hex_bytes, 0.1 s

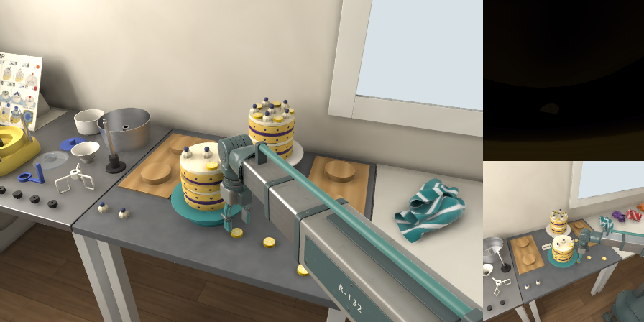R -18 694 741, 0 100 0, 83 0 56, 45. Base. Camera 1523, -1 56 83, 100 1 0

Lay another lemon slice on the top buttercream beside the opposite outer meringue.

80180085A800800800869800800800
